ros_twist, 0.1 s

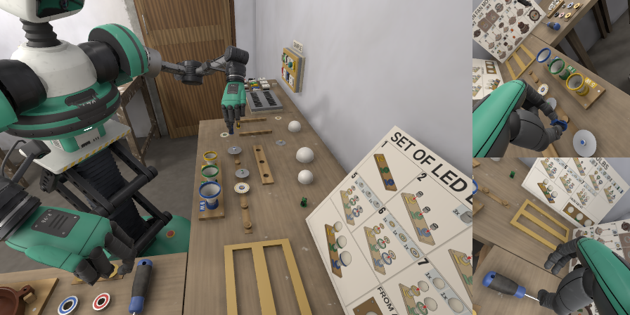R 506 -276 955, 1 0 -100, 89 45 1, 32, tips 15 23 124, 24 71 125, 6 70 125, -10 40 66, -22 39 59. L 441 252 932, -1 0 -100, -32 95 0, 2, tips 15 -34 124, 16 -57 125, 6 -45 63, -10 -41 57, -21 -41 52. Base. Camera 797 -351 1297, -40 71 -58, 89 46 -6

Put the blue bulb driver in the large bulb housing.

right_twist: {linear: {x: 0.000, y: 0.000, z: 0.000}, angular: {x: 0.00, y: 0.00, z: 0.00}}
right_gripper: {position: 0.032}
right_thumb: {thumb_x: 0.000, thumb_y: 0.000, thumb_z: 0.000}
right_index: {index_x: 0.000, index_y: 0.000, index_z: 0.000}
right_middle: {middle_x: 0.000, middle_y: 0.000, middle_z: 0.000}
right_ring: {ring_x: 0.000, ring_y: 0.000, ring_z: 0.000}
right_little: {little_x: 0.000, little_y: 0.000, little_z: 0.000}
left_twist: {linear: {x: 0.061, y: -0.231, z: 0.034}, angular: {x: -0.01, y: 0.03, z: 0.04}}
left_gripper: {position: 0.000}
left_thumb: {thumb_x: 0.000, thumb_y: 0.000, thumb_z: 0.000}
left_index: {index_x: 0.000, index_y: 0.000, index_z: 0.000}
left_middle: {middle_x: 0.000, middle_y: 0.000, middle_z: 0.000}
left_ring: {ring_x: -0.003, ring_y: -0.012, ring_z: -0.005}
left_little: {little_x: 0.000, little_y: 0.000, little_z: 0.000}
cmd_vel: {linear: {x: 0.000, y: 0.000}, angular: {z: 0.00}}
